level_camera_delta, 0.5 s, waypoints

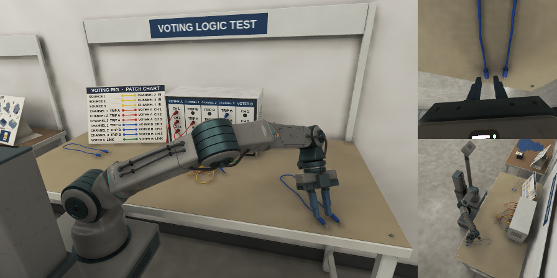R 314 512 627, 9 87 -48, 98 0 20, 26. Base. Camera 544, -2 39 92, 100 4 0

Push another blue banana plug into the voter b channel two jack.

R499521497500501500500 B500500500
